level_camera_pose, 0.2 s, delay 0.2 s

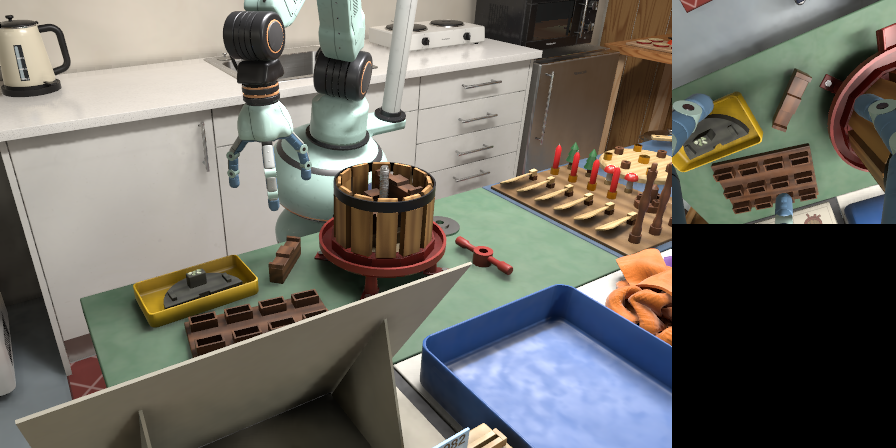R -115 410 921, 5 100 -1, 93 -5 -36, 131, tips 0 -74 147, 63 37 147, -63 36 147. Base. Camera 576, 0 47 88, 100 1 0
R471602480505600499593495464131t500500500i500500500m500500500 B500500500

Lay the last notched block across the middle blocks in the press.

R469620480505600499596495474131
